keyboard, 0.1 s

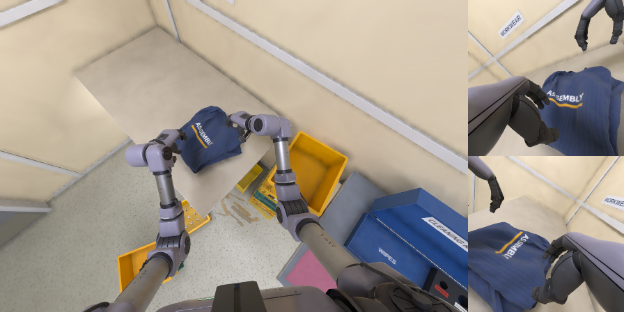R 2 637 376, -18 98 4, -58 -13 81, 57, tips 15 11 124, 24 83 125, 5 83 125, -14 83 122, -36 83 110. L -239 646 306, 11 99 12, -20 14 -97, 47, tips 15 -16 124, 23 -78 125, 5 -78 125, -14 -78 122, -35 -78 110. Base. Camera 834, 0 93 36, 100 0 0

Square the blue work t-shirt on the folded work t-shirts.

B -5 -20 1.5
